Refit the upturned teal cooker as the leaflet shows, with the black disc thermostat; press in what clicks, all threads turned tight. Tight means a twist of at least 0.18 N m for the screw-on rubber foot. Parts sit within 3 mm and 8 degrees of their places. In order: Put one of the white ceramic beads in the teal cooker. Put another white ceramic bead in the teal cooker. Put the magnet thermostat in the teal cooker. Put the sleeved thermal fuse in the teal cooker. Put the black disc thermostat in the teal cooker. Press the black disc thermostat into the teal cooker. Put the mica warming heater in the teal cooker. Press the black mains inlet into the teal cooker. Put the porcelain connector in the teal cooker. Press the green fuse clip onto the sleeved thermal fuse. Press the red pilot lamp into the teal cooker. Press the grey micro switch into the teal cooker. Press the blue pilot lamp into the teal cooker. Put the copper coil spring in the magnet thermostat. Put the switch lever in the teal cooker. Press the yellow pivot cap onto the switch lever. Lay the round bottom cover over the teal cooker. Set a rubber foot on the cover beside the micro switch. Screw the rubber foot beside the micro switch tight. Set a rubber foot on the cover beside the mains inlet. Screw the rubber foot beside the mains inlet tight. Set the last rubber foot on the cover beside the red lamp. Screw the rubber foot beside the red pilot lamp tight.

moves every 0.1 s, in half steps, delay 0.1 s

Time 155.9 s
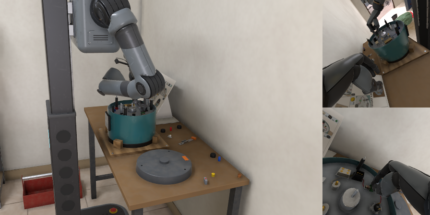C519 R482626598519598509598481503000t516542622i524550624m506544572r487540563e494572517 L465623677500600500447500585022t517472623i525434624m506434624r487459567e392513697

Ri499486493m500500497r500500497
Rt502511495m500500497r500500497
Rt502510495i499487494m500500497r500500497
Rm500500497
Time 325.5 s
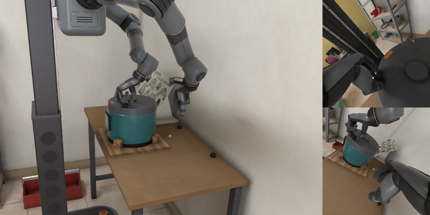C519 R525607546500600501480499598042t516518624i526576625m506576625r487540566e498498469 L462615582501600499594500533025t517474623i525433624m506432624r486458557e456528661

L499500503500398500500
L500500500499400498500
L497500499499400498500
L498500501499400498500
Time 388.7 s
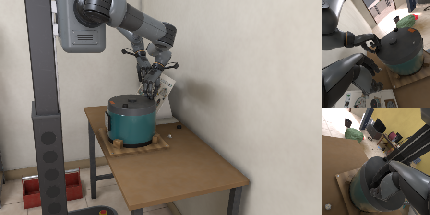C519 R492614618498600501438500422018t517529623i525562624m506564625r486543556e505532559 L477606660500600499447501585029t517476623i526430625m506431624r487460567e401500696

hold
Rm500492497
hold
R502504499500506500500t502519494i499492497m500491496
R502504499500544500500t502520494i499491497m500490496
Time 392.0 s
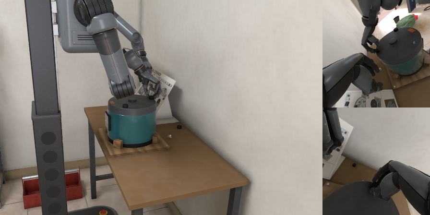C519 R493614618499600501600501507021t517528624i525564625m506566625r486543556e467577527 L477606660500600499447501585029t517476623i526430625m506431624r487460567e401501696

Rt500499500i500501500m500501500
Rt500499500i500502500m500502500
R500500500t500498500i500502500m500502500
Rt500496500i500504500m500504500
hold
Rt500499500r500499503
Rm500500499r500499505
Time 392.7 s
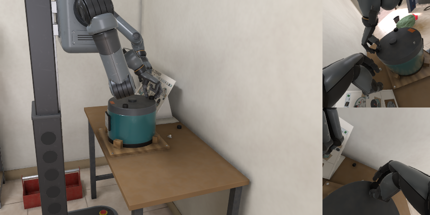C519 R493615618498600501600502507029t517524624i525569625m506570625r486543556e467577527 L477606660500600499447501585029t517476623i526430625m506431624r487460567e401501696

Rr500499505
Rr500499506
R500500500500490500500r500499505
R499500498500452500500r500499504
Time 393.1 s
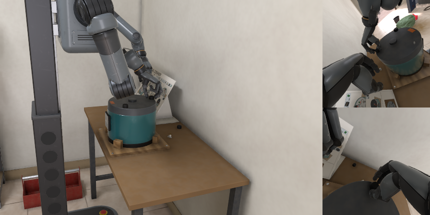C519 R493615618498600501600501507028t517525624i526569625m506569624r487541562e467577527 L477606660500600499447501585029t517476623i526430625m506431624r487460567e401501696

R499500498500416500500e562478426
R500500496500400500500
R500500496500396500500
R498498497501396502500e588438441
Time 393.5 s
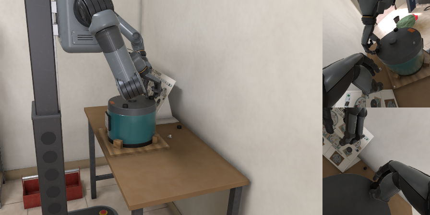C519 R493614618499600500576501565028t517525624i526569625m506569624r487540566e482570511 L477606660500600499447501585029t517476623i526430625m506431624r487460567e401501696

R496498498501398502500
R499498498501398502500
R502498499501398502500
R503498498501404502500e595386529
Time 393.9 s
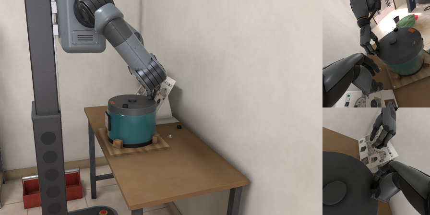C519 R492614618499600500509500600028t517525624i526569625m506569624r487540566e502552506 L477606660500600499447501585029t517476623i526430625m506431624r487460567e401501696

R503498498501410502500t499500500
R503500498500416500500
R503500498498418501500e534438566
R503498501498414501500
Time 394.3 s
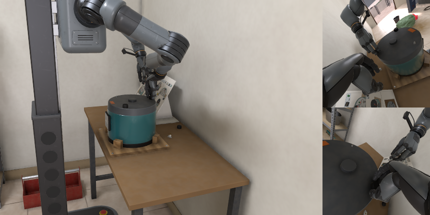C519 R492614618499600501451499587028t517525624i526569625m506569624r487540566e514535515 L478606660500600499447500585029t517476623i526430625m506431624r487460567e401501696

R498496501499406503500
R500496500501400502500
R500498500500396500500
R499500503498396501500e478496602
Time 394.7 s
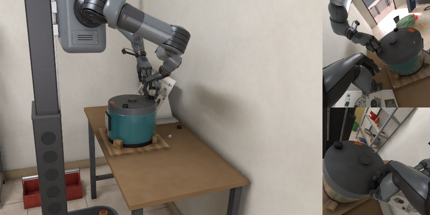C519 R492614618499600502404498527028t517525624i526569625m506570624r487540566e514533535 L477606660500600499447500585029t517476623i526430625m506431624r487460567e401501696

R500498504497396499500
R499498503499396498500
R500498500499396498500e465488582
R500498500499410498500
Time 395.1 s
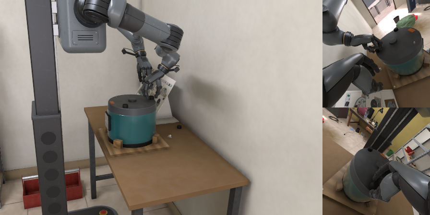C519 R492615618498600502413499450028t517525624i526569625m506570624r487540566e508531555 L477606660500600499447501585029t517476623i526430625m506431624r487460567e401501696

R501500502499448498500
R502500499
hold
Rt500504500i500496500m500497500
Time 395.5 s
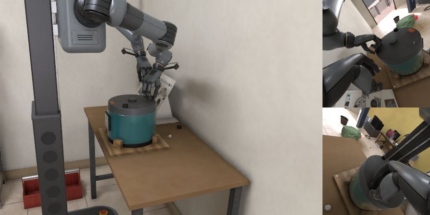C519 R492615618498600502434500425028t517525624i526569625m506570624r487540566e506531559 L477606660500600499447501585029t517476623i526430625m506431624r487460567e401501696

Rt500505500i500495500m500496500
R498500501t500505500i500495500m500496500
Rt500499500i500495500m500496500
Rt500503499i500499500m500499500
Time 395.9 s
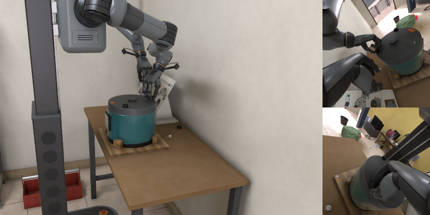C519 R492615618498600501434500425021t517528624i525565625m506566624r487540566e505531559 L477606660500600499447501585029t517476623i526430625m506431624r487460567e401501696

Rt501511497i500496498m500497498r500500499
Rt502518494i499493497m500494497r500500497
Rt502520494i499491497m500492497
Rr500500497
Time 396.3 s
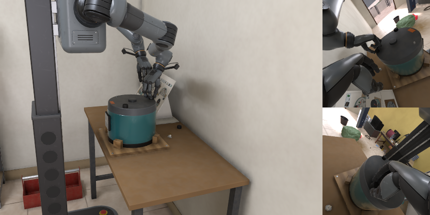C519 R492615618498600501434500425018t517530623i525563624m506566624r487540564e505531559 L478606660500600499447500585029t517476623i526430625m506431624r487460567e401501696

Rr500500497
R497500499500512500500
R497500499500552500500r500500497
R496500498500588500500e530506440
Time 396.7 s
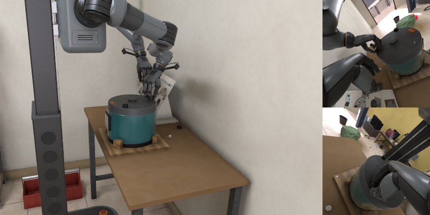C519 R492615618499600501427500431018t517530623i525563624m506565624r487540561e507532556 L477606660500600499447501585029t517476623i526430625m506431624r487460567e401501696

R496500498501600502500t501518495r500501497
R496500498501604502500
R496500500501604502500e528504408
R496500500501602502500m500492497r500501499
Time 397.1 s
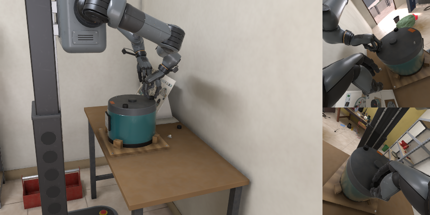C519 R492614618499600501400499501018t516530623i525563624m506565624r487541558e514533538 L478606660500600499447500585029t517476623i526430625m506431624r487460567e401501696

R496500500500602500500
R498500501500602500500
R497500502501592502500e501504428
R497500502501584502500e484534432
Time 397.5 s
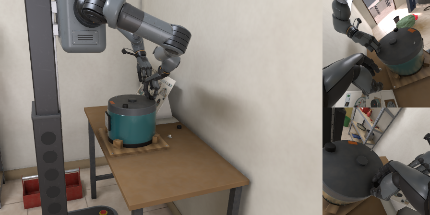C519 R491614618499600500429500570018t516530623i525563624m506566624r487542557e516532520 L477606660500600499447501585029t517476623i526430625m506431624r487460567e401501696

R497500502501584502500
R496500505503584501500
R496500505502588499500
R498498504500596500500
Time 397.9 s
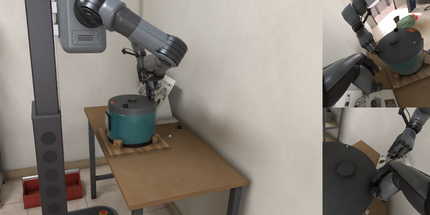C519 R491614618498600501484499599017t515530623i525562624m506566624r487542557e506548507 L478606660500600499447500585029t517476623i526430625m506431624r487460567e401501696

R499498506500602500500
R500500504499604498500
R502500503499604498500
R502500503499604498500
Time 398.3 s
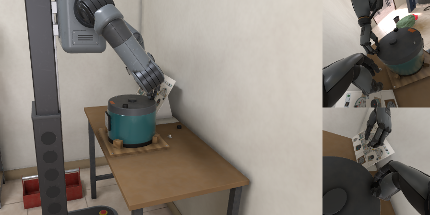C519 R492614618498600501549500587017t515531623i525562624m506566624r487542557e490565507 L477606660500600499447500585029t517476623i526430625m506431624r487460567e401501696

R504498502499606498500t504517494i500494498m500490496r500501499e417550575
R504500502497604499500e436530585
R503500501497588499500
R502498499497548499500
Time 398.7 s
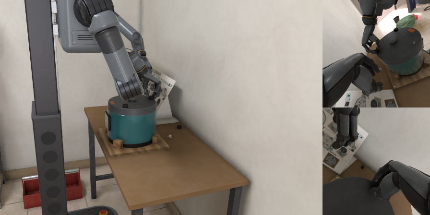C519 R492614619498600502598502518017t516531623i525562624m506566624r486543556e470577525 L477606660500600499447501585029t517476623i526430625m506431624r487460567e401500696

hold
hold
Rt502514496m500491497
Rt501506499i500497500m500496499
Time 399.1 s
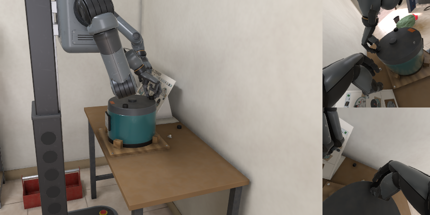C519 R492615618498600501600502506017t517531623i525562624m506566624r486543556e468577527 L477606660500600499447501585029t517476623i526430625m506431624r487460567e401501696

Rt499500500i500501500m500501500
Rt500499500m500501500
Rt500499500i500502500m500502500
R499500498t500498500i500502500m500502500
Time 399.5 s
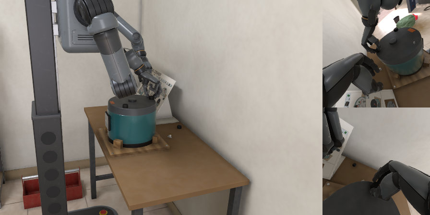C519 R492614618498600501600502506021t516529624i525564624m506568625r486543556e469577527 L477606660500600499447501585029t517476623i526430625m506431624r487460567e401500696

Ri500503500m500503500
Rm500501500
Rt500498500m500499500r500500501
Rt500498500i500501500r500499505
Rt500498500i500501500
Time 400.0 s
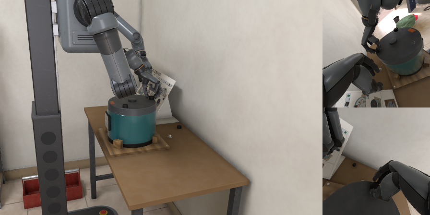C519 R492614618498600501600502506025t516526624i525567624m506569625r486543558e468577527 L477606660500600499447501585029t517476623i526430625m506431624r487460567e401501696

Ri500502500r500499505
R500500500500498500500r500499505
R500500500500466500500r500499504e533490469
R499500498500424500500r500499504
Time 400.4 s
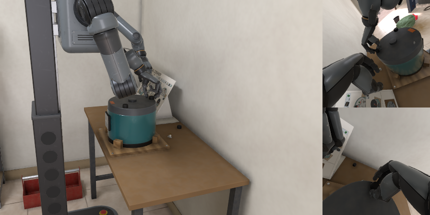C519 R492614619498600500599502516027t516525623i526569624m506569625r487541564e471576525 L477606660500600499447501585029t517476623i526430625m506431624r487460567e401500696

R500500496500402500500r500499502
R500498496500396500500e581452423
R498498497503396501500
R499498498501396502500
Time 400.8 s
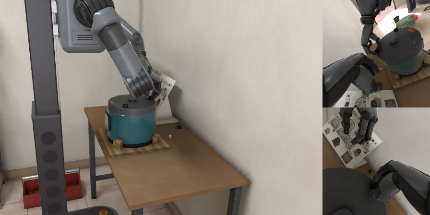C519 R492614618499600500568501574027t516525623i526569624m506569625r487540566e484570512 L477606659500600499447500585029t517476623i526430625m506431624r487460567e401501696

R499498498501396502500e594412475
R499498498501398502500
R501498497501406502500
R503498498501412502500
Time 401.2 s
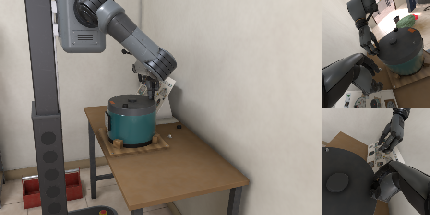C519 R491614618499600500488500599027t516525623i526569624m506569625r487540566e507546508 L477606660500600499447500585029t517476623i526430625m506431624r487460567e401501696

R503498498501418502500
R506498498500422500500
R503498501500424500500
R501498502498416501500
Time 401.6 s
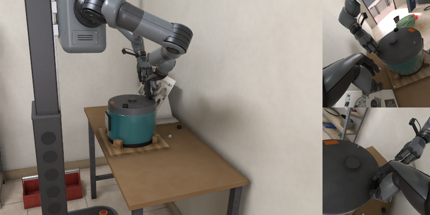C519 R491614618500600501439499579027t516525623i526569624m506569625r487540566e517530518 L477606660500600499447500585029t517476623i526430625m506431624r487460567e401501696

R501498502498404501500
R501496502501398502500
R501498502501396502500
R501498502498396501500e473500598
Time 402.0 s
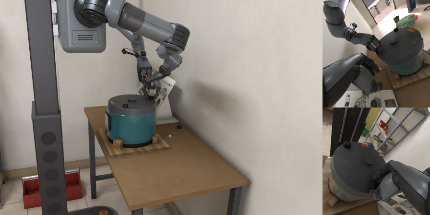C519 R492614618498600502400498509027t516525623i526569624m506569625r487540566e514531538 L478606660500600499447500585029t517476623i526430625m506431624r487460567e401501696

R499498503497398499500
R499498503499398498500
R501500502499396498500e461488580
R501500502498422497500
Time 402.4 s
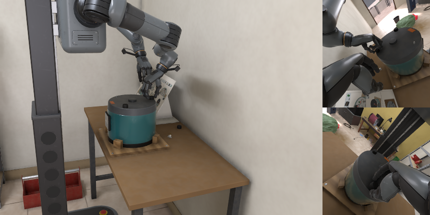C519 R491614618497600502423499436027t516525624i526569624m506569625r487540566e507530557 L477606660500600499447500585029t517476623i526430625m506431624r487460567e401500696

R500498500498466497500
R502500499499492498500
R502500499t500501500m500499500
Rt500505500i500496500m500495500
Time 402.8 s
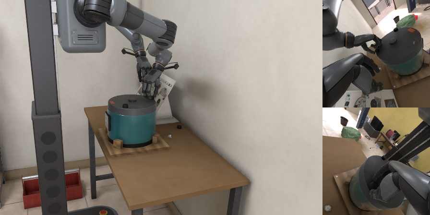C519 R492614618498600501434499425027t516525624i526569624m506568625r487540566e505529560 L477606660500600499447501585029t517476623i526430625m506431624r487460567e401501696

Rm500495500
Rt500502500i500496500m500495500
Rt501499500i500496500m500499500
Ri500496500
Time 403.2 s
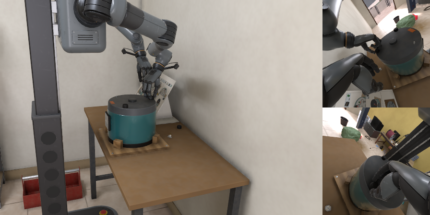C519 R491614618498600501434499425021t517526624i525564625m506565625r487540566e505529560 L477606660500600499447501585029t517476623i526430625m506431624r487460567e401501696

Rt500507499i500499500m500497499
Rt501514497i500497499m500493498r500500497
Rm500494498
Rt501513496i500496498m500493497r500500497
Rt501513496i500495498r500500497
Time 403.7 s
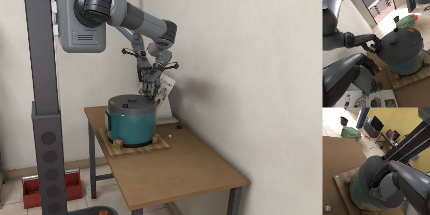C519 R492614618498600501434499425018t517529624i525564624m506564625r487540564e505529560 L477606660500600499447501585029t517476623i526430625m506431624r487460567e401500696

R499500498500528500500r500500497
R499500498500570500500r500500497
R498500497501594502500r500500497e535506429
R498500497503602501500
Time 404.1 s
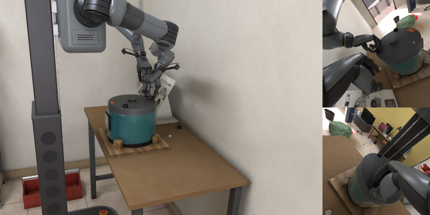C519 R492614618498600500412499452018t517529623i525564624m506563624r487540560e510531552 L477606660500600499447501585029t517476623i526430625m506431624r487460567e401501696

R498500497500604500500t501514496r500501498
R496500498500604500500t501516495i500494498m500492497e527500406
R496502498501602502500t502518495m500491497r500501499
R496502498501602502500t502519494i499493498r500501499e518484414
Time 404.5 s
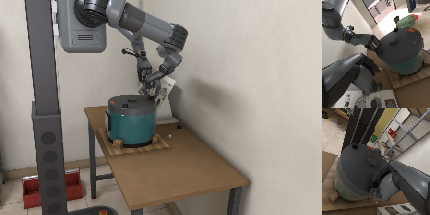C519 R492614618499600500402499519018t516529623i525563624m506563624r487541558e515531536 L478606660500600499447501585029t517476623i526430625m506431624r487460567e401500696

R496502498500594500500r500501499
R496502498500580500500t503519494r500501499
R494502499500572500500e496508450
R494502499500572500500
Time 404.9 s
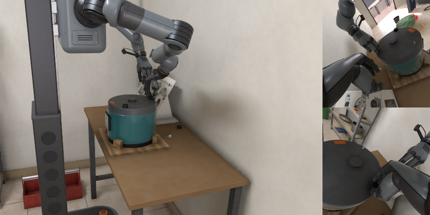C519 R491614618498600500438499578017t515529623i525563624m506564625r486542557e518527521 L477606660500600499447501585029t517476623i526430625m506431624r487460567e401501696

R493502500500574500500
R493502500500576500500
R494502502502586499500
R494502502499598498500
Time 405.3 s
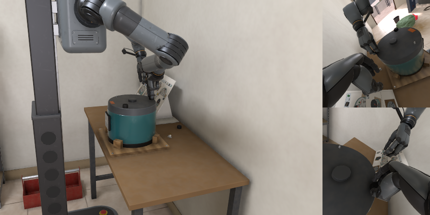C519 R492614618498600501489499599017t515529623i525563624m506564625r486543556e510542509 L478606660500600499447500585029t517476623i526430625m506431624r487460567e401501696

R495500503499602498500
R497502502499602498500
R498502504499604498500e416574550
R498500504499604498500
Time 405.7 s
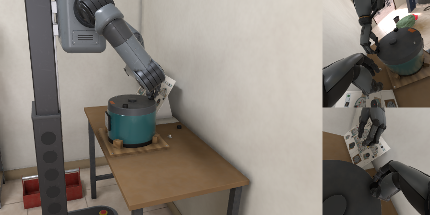C519 R492614618498600501568501573017t515530623i525563624m506564625r486543556e487568512 L477606660500600499447500585029t517476623i526430625m506431624r487460567e401500696

R499500503497604499500e422550582
R499500503498596501500
R497500502499560498500t504519494i499493498m500489496
R497500502
